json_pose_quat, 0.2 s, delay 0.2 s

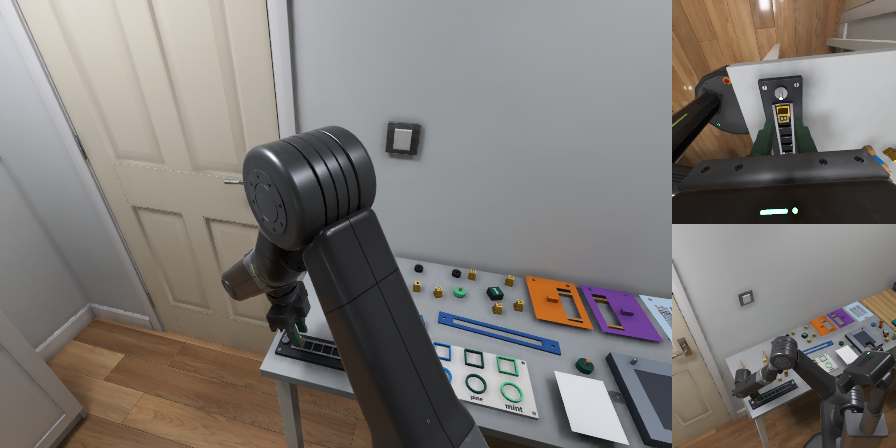R 181 472 853, 11 -18 -98, 87 50 0, 28. Base. Camera -108 66 1506, 58 58 -57, 71 -71 0
{"arm": {"position": [0.181, 0.472, 0.853], "rotation": [0.091, 0.498, 0.861, -0.051], "gripper": 0.028}, "base": [0.000, 0.000, 0.000]}

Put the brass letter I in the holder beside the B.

{"arm": {"position": [0.226, 0.392, 0.902], "rotation": [0.082, 0.498, 0.862, -0.048]}}
